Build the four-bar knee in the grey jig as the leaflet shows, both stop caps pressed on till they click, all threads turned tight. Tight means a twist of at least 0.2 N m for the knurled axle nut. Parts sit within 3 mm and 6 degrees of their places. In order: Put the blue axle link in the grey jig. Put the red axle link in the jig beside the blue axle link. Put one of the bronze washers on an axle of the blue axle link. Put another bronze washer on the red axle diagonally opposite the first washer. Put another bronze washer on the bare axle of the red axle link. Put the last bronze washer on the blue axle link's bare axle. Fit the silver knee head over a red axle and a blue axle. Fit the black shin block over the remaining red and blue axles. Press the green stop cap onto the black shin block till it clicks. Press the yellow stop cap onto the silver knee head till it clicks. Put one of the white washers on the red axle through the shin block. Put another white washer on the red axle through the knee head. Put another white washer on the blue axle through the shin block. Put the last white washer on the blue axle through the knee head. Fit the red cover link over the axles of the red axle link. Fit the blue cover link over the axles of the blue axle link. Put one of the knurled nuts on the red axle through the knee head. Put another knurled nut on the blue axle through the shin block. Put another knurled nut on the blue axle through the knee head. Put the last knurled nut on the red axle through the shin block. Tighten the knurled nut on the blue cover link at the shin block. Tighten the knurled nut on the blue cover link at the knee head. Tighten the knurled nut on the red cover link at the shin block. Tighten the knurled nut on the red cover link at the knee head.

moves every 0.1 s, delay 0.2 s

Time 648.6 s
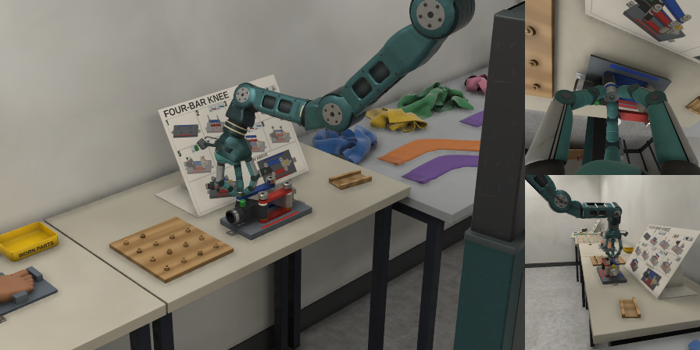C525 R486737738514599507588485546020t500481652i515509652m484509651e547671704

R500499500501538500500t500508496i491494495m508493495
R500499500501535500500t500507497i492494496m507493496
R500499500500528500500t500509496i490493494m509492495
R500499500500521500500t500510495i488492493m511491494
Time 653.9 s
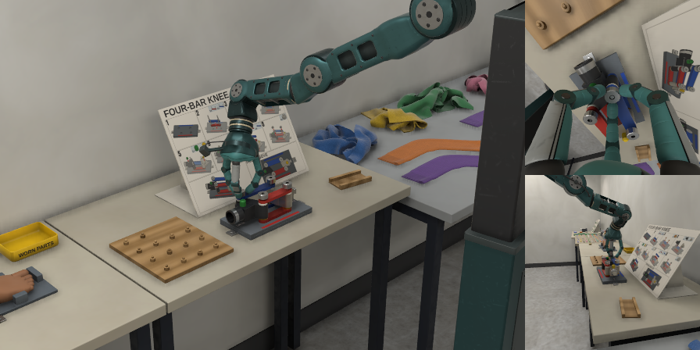C525 R487738738500600500522500598025t500479652i518510653m482510652e537653717

R500500500500503500500t500518491i478487486m522487486
R500500500500508500500t500517492m521488487
R500499500500515500500i479488487
R500499500500523500500t500516492i480488487
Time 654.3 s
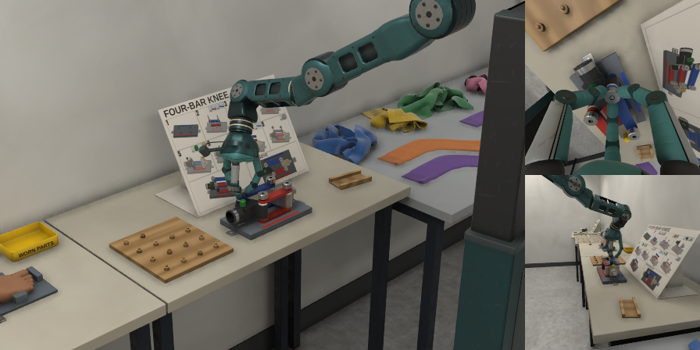C525 R487738738500600500525500597019t500482651i515509651m485509651e538655717

R500500500500529500500i480488488m520488488
R500500500500532500500i481489488m519489488
R500499500501532501500t500515493m519489489
R500499500501532501500i481489489
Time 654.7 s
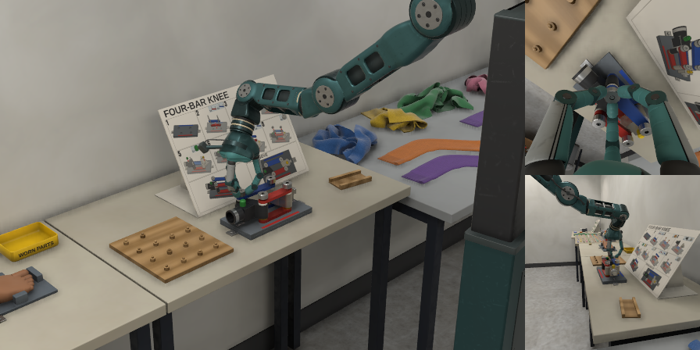C525 R487738738500600500553500585019t500482651i515509651m485509651e545665712

R500500500500532500500m518489489
R500500500500532500500
R500499499500532500500
R500500499500532500500t500514493i482490489
